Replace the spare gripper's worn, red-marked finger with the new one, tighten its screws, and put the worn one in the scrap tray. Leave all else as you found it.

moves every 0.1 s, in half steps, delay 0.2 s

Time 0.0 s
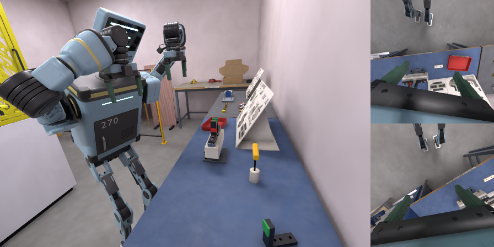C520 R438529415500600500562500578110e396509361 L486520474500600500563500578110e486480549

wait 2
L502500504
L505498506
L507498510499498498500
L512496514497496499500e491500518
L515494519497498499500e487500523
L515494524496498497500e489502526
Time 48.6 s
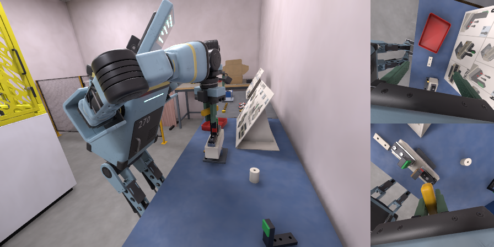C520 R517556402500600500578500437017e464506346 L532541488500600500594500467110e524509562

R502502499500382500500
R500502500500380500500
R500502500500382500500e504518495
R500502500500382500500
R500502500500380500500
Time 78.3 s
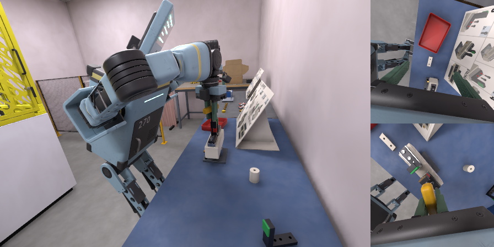C520 R519556408500600500583500444017e468506350 L532541488500600500594500467110e525510562

R500502500501380502500
R500502500500380500500
R500502500500382500500e508522498
R500502500501382502500
R500502500501380502500
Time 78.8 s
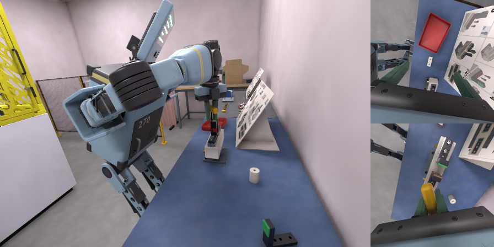C520 R519556408500600500587500549017e470512349 L532541488500600500594500467110e524510562

R498502501500380500500e506518499
R498502501500380500500
R500502500498382501500
R500502500499382503500e505512502
R500498500501416502500
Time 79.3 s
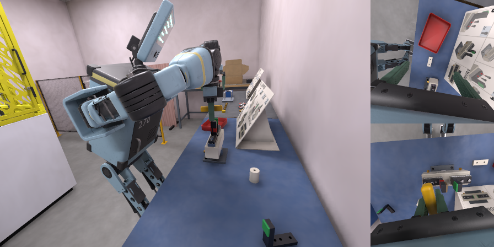C520 R519556408500600500493500600017e472517349 L532541488500600500594500467110e525510562

R498492501500466500500e506512503
R498490501498528501500e505502504
R500496500498584501500
R500500500500612500500
R499500498502618499500
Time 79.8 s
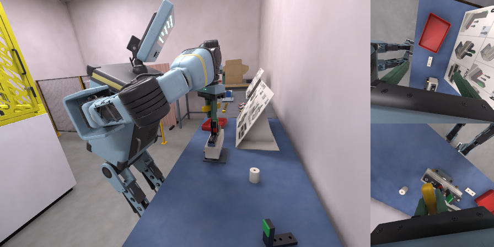C520 R519555408499600499465500594017e472518350 L532541488500600500594500467110e525510562

R499500498500620500500e491482496
R500502500500618500500
R501500502500618500500
R500500500500620500500e492476502
R500500500500620500500
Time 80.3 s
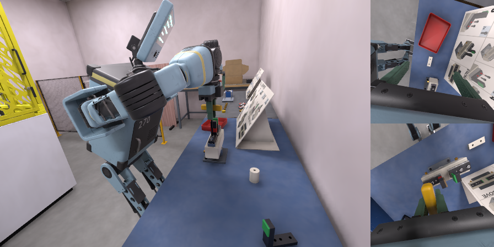C520 R519555408500600500568500573017e471514349 L532541488500600500594500467110e525510562

R498500501500618500500
R498498501500618500500
R500500500500618500500
R500500500500620500500e490474503
R500500500500618500500
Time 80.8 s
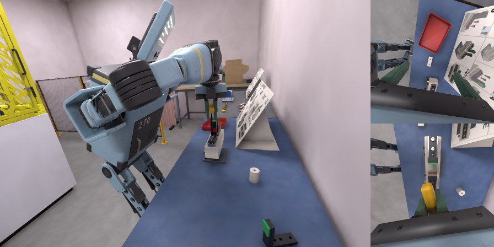C520 R519555408500600500595500470017e469509350 L532541488500600500594500467110e525510562

R500500500500618500500
R500500500500620500500e490472507
R500498500500618500500
R500498500500618500500
R500500500500620500500
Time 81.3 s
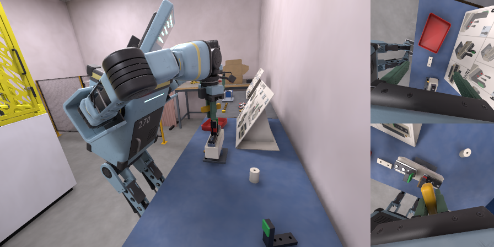C520 R519555408500600500514500401017e466501351 L532541488500600500594500467110e525510562

R500500500500620500500e489468513
R500500500500618500500
R500498500500618500500
R500498500500618500500
R500500500500616500500e490466521
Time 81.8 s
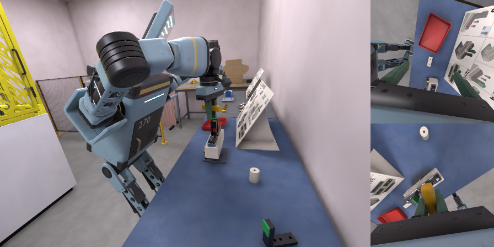C520 R519555408500600500417500444017e463494354 L532541488500600500594500467110e525510562

R500504500500582500500
R500508500500536500500
R500508500
hold
R500504500500500500500
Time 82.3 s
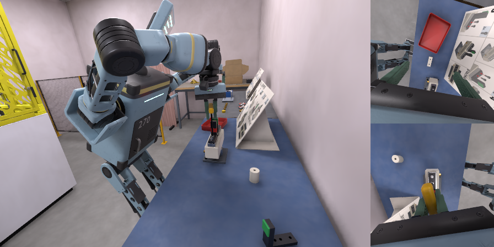C520 R518556408500600500401500512017e462489357 L532541488500600500594500467110e525510562

hold
R500504500500498500500
R500504500500464500500
R500504500500416500500
R502504499501386502500
R502504499501378502500
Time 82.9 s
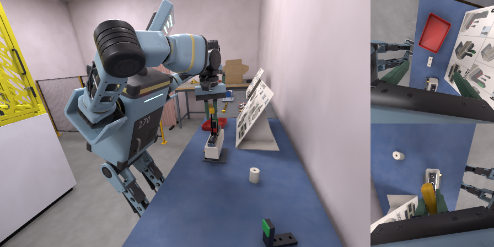C520 R518556408501600499401501484017e463491355 L532541488500600500594500467110e525510562

R500504500500380500500e509528486
R500504500499380498500
R500504500500378500500
R502504499500378500500
R500504500502380499500e508528489
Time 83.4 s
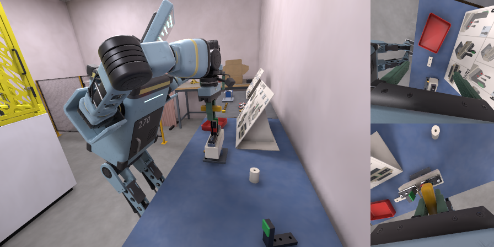C520 R518556408500600499472499404017e466499352 L532541488500600500594500467110e525510562

R500504500502378499500
R500504500500378500500
R500504500501380502500e508526494
R500504500501380502500
R500504500501380502500
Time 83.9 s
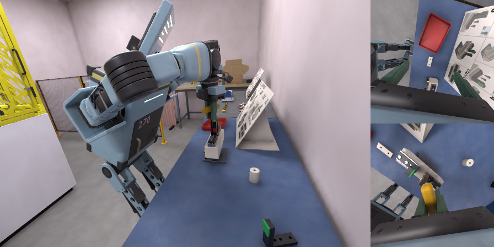C520 R519556408500600500575500434017e468506350 L532541488500600500594500467110e525510562

R500504500501378502500e507522496
R500504500503378501500
R500502500501378502500
R500502500501378502500
R500502500501380502500e505520497
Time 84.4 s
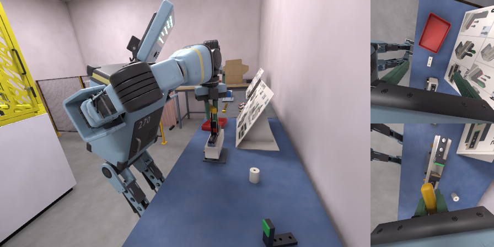C520 R519556408500600500592500538017e470512349 L532541488500600500594500467110e525510562

R498502501500380500500
R498502501500380500500
R500502500501380502500
R500502500501380502500e504516500
R500502500500382500500
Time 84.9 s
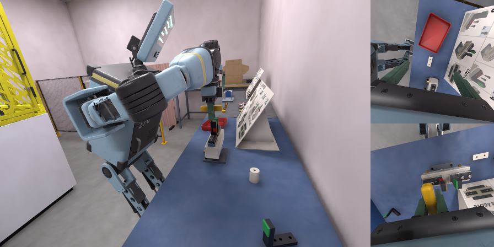C520 R519556408500600500505500600017e472518349 L532541488500600500594500467110e525510562

R500498500500418500500
R500492500
R500490500498528501500e491466500
R500492500500582500500e488456499
R499498498500612500500e488472499
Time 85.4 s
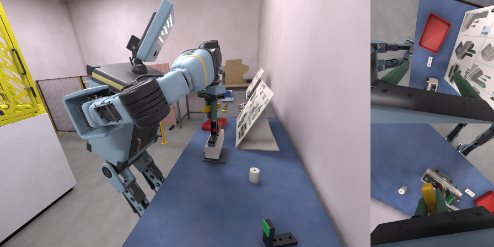C520 R519555408500600500457500590017e472517350 L532541488500600500594500467110e525510562

R499500498500618500500
R500504500500618500500e490480498
R500500500500618500500
R498500501502618499500
R500498500502620499500e488476499
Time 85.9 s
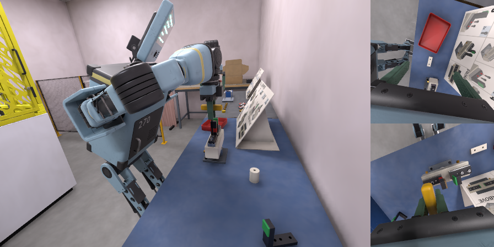C520 R519555408499600500560501580017e469510350 L532542488500600500594500467110e525510562

R500500500500618500500
R500500500500618500500
R500500500500614500500e490478503
R500498500500608500500
R500500500500608500500
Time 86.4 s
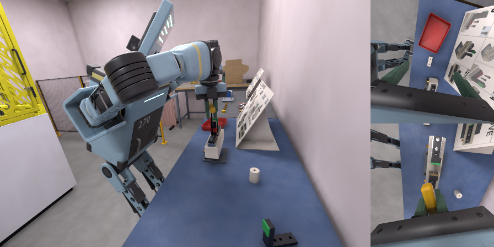C520 R519555408500600500598500482017e467504350 L532542488500600500594500467110e525510562

R500500500500612500500
R500500500500616500500
R499498503500618500500
R498500501500618500500
R500500500500618500500e488470511
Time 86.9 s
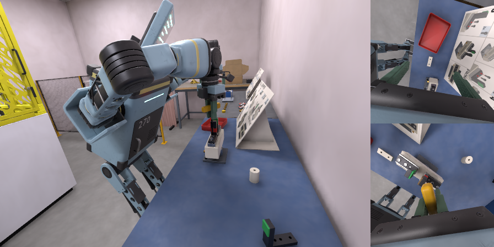C520 R519555408500600500532500405017e465499352 L532541488500600500594500467110e525510562

R500500500500616500500
R500498500500618500500
R500498500500618500500
R500500500500618500500e488466520
R500500500500618500500
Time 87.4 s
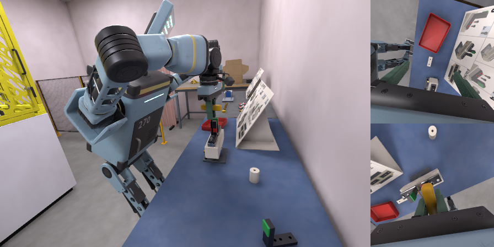C520 R518555408500600500428500431017e462491356 L532541488500600500594500467110e525510562

R500498500500618500500
R500502500500596500500
R500506500500548500500
R500508500500512500500
hold
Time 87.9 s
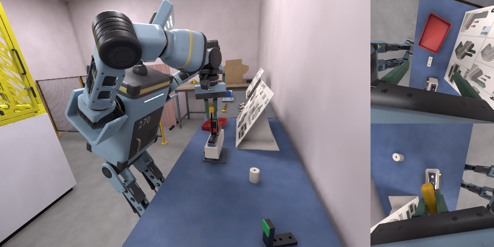C520 R518556408500600500401500512017e460484360 L532541488500600500594500467110e525510562

R500502500500500500500
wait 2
R500504500500450500500e515540472
R500504500500400500500
R501504497501382502500
R501504497501382502500
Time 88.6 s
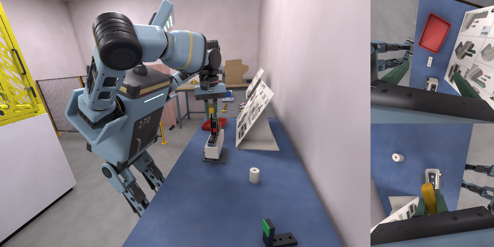C520 R518556408501600499401500487017e462490356 L532541488500600500594500467110e525510562

R500504500500382500500
R500504500499380498500e509528486
R500504500500380500500
R502504499500380500500
R502504499500380500500
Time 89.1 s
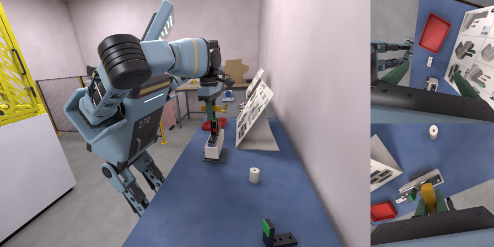C520 R518556408500600499468500405017e465499352 L532541488500600500594500467110e525510562

R502502499502380499500e505526488
R500502500502384499500e501512493
R500502500500392500500
R501502502500390500500e508518498
R501502502501384502500
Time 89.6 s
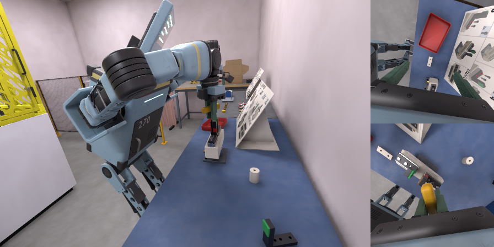C520 R518556408501600500569500428017e467505350 L532541488500600500594500467110e525510562

R500502500501382502500
R500502500503380501500e506522495
R500502500503380501500
R498502501500382500500
R498502501500382500500
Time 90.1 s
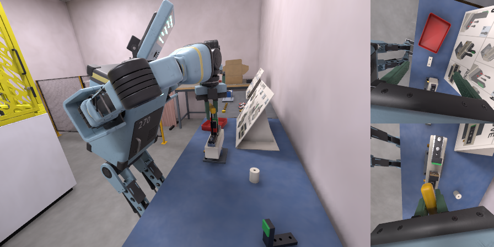C520 R519556408500600500596500529017e469510349 L532541488500600500594500467110e525510562

R500502500501380502500e506518499
R500502500501382502500
R498502501500382500500
R498502501498382501500
R500502500499382503500e505512502
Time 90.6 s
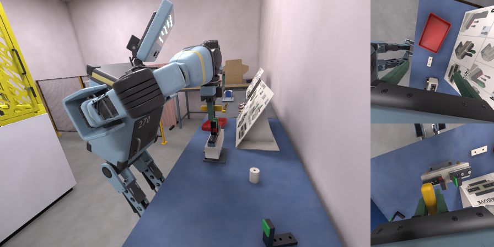C520 R519556408500600500516500599017e471516349 L532541488500600500594500467110e525510562

R500498500499416503500
R500492500500466500500
R498490501500528500500
R497494499500582500500
R500500500500608500500
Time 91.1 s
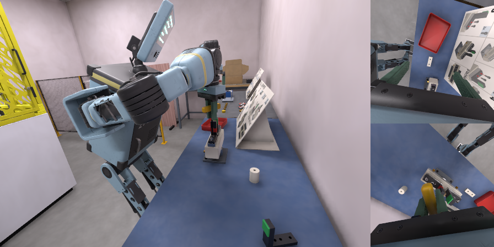C520 R519555408500600500450500587017e472517349 L532541488500600500594500467110e525510562

R502502499500614500500e495484498
R500500500500614500500
R500500500500614500500e492476502
R500502500500614500500
R500498500500614500500
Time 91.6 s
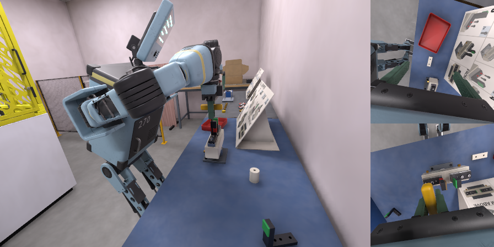C520 R519555408500600500548500588017e470512349 L532541488500600500594500467110e525510562

R498498501502616499500
R500500500502614499500e491480500
R500500500500614500500
R500500500500616500500e491474505
R500500500500614500500
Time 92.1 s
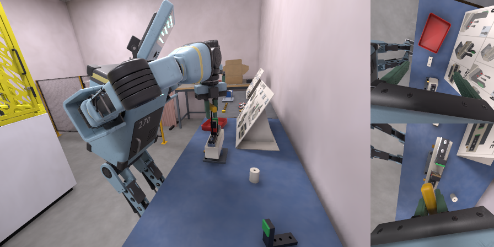C520 R519555408500600501600500499017e468507350 L532541488500600500594500467110e525510562

R500500500500614500500
R500500500500610500500
R500498500500608500500
R500498500500606500500
R500500500500610500500
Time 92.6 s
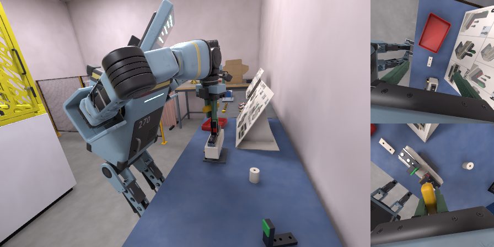C520 R519555408500600500547500412017e466501351 L532541488500600500594500467110e525510562

R498500501500614500500
R500500500500614500500e489468513
R500502500500588500500
R500506500500542500500
R500508500
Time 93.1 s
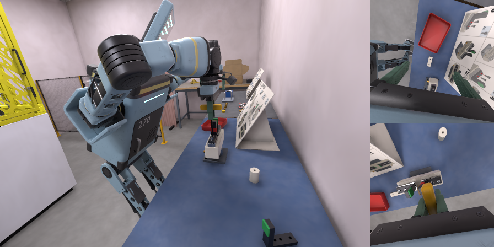C520 R519555408500600500448500414017e464495354 L532541488500600500594500467110e525510562

hold
hold
R500504500500454500500
R500502500500408500500
R500502500500390500500
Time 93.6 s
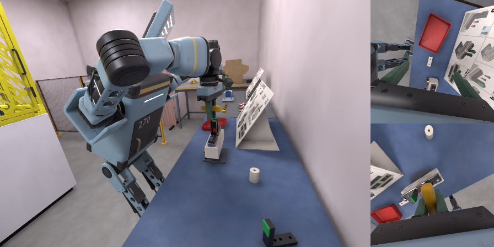C520 R518556408500600500443500418017e464496353 L532541488500600500594500467110e525510562

R500502500500388500500
R500502500502388499500e506524490
R500502500502388499500
R500502500500388500500
R500502500501388502500
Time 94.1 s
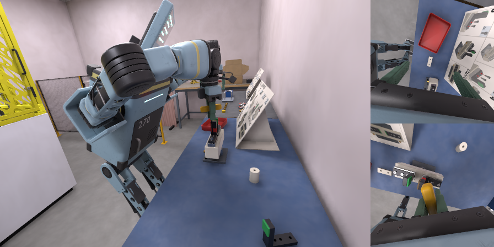C520 R518556408500600500540500408017e466503351 L532541488500600500594500467110e525510562

R500502500501388502500e508526494
R500502500501388502500
R500502500500388500500e508520498
R500502500501388502500
R500502500501390502500
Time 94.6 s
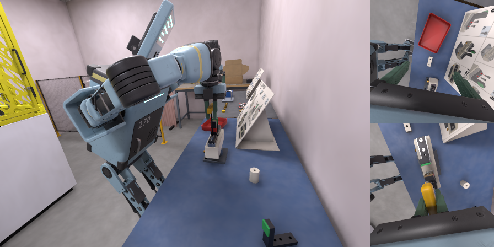C520 R519556408500600500599500488017e469509349 L532541488500600500594500467110e525510562

R500502500501390502500e504520495
R498502501501390502500
R498502501500390500500
R498502501500390500500
R500502500501390502500e504512500
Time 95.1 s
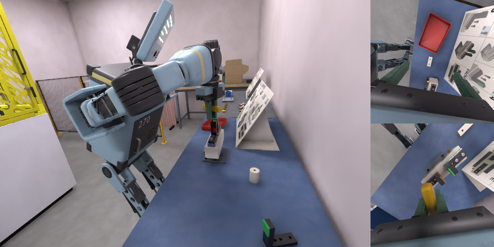C520 R519555408500600500560500580017e471515349 L532541488500600500594500467110e524510562

R500502500499390503500
R500502500499390503500
R500502500500390500500
R500502500500398500500
R500502500500436500500
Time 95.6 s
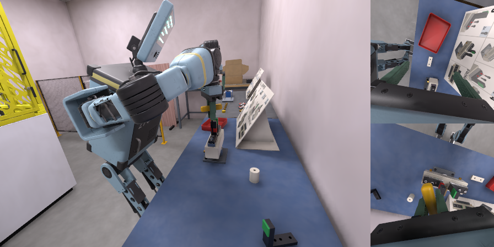C520 R519555408500600500462500592017e472519349 L532541488500600500594500467110e525510562

hold
hold
R500502500500500500500
hold
hold
R500490500
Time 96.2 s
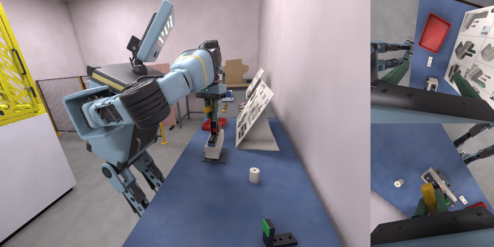C520 R519555408500600500429500570017e473520349 L532541488500600500594500467110e525510562

R503478496501508502500
R514474484500542500500e495472503
R529480469500578500500e486456498
R537492458500598500500e486462498 Le498496501
R541506454500606500500e492484497
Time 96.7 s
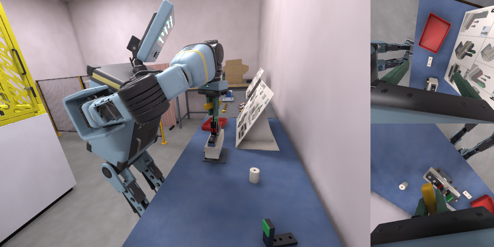C520 R522551404499600500454500589017e471515350 L532541488500600500594500467110e525510562

R541516454500608500500e496498497
R542512456499606498500e498494501
R541516457499606498500
R541516457499606498500
R541516457500606500500
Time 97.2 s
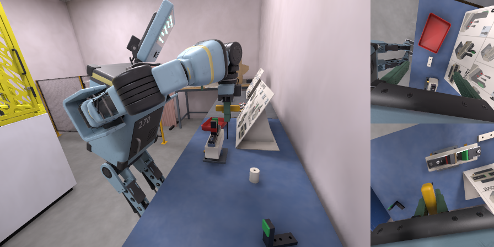C520 R534554392500600500551500586017e470512350 L532541488500600500594500467110e524510562

R542516456500608500500
R541520457500608500500
R539524457500604500500e513506511
R534534462499588498500e512508510
R530542467499570498500e510516506
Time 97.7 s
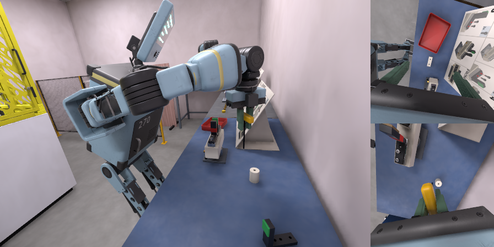C520 R545560380499600501600501502017e474514353 L532541488500600500594500467110e524510562

R520550478500540500500e508522503
R512546489
R504528495
hold
hold
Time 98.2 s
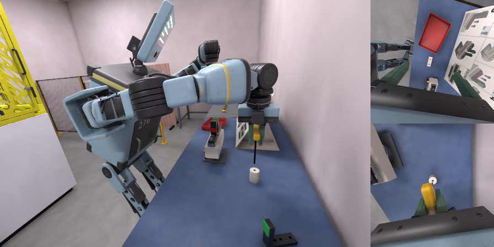C520 R550571375500600501595500469017e476519353 L532541488500600500594500467110e524510562

hold
R500514500
R500526500498500501500
R500526500
R500518500
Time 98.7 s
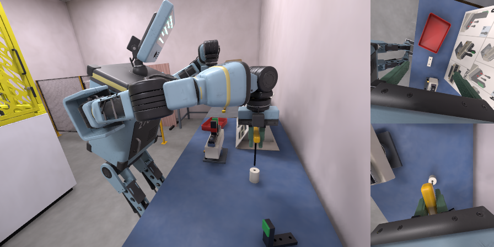C520 R550574375499600500595501469017e476521353 L532541488500600500594500467110e524510562

R500514500
R500512500
R500508500
R500504500500500500500
hold
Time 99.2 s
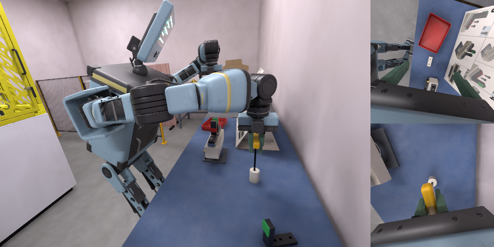C520 R550577375500600500595500469017e476522353 L532541488500600500594500467110e524510562

hold
R500524500
R500546500
R499550498
R500536500500500500533
R500520500
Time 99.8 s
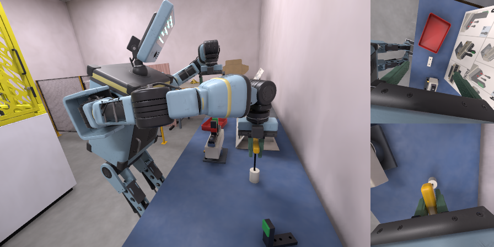C520 R550584375500600500595500469017e476526352 L532541488500600500594500467110e524510562

hold
R500502500
hold
hold
hold
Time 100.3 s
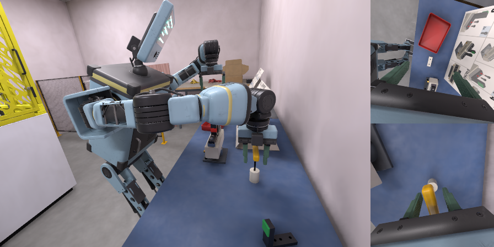C520 R550588375500600500595500469050e476527352 L532541488500600500594500467110e524510562

R500478500
R500456500
R500444500
R498442501
R498438501
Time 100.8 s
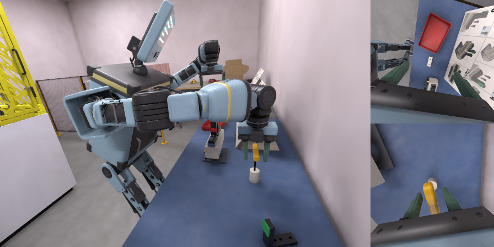C520 R550582375500600500595500469050e476524352 L532541488500600500594500467110e524510562

R500434500
R501426502
R501420502
R500434500
R500454500
